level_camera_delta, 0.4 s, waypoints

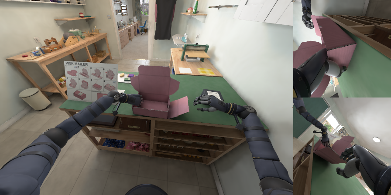R 314 445 413, -62 66 42, -63 -74 23, 35, tips 15 22 124, 21 71 125, 4 73 125, -13 72 122, -28 75 109. L -68 524 534, 12 66 74, -97 -9 24, 4, tips 16 -37 123, 22 -56 124, 4 -55 123, -12 -53 121, -28 -57 109. Base. Head 2 42. Camera 549, 0 67 74, 100 0 0

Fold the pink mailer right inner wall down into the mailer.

R505519501500500500488t501511498i500493499m500495499r500498500l500498500 L499508499500501500496t502467483i498516493m500503498r500504498l500500500 B500500500 E499500
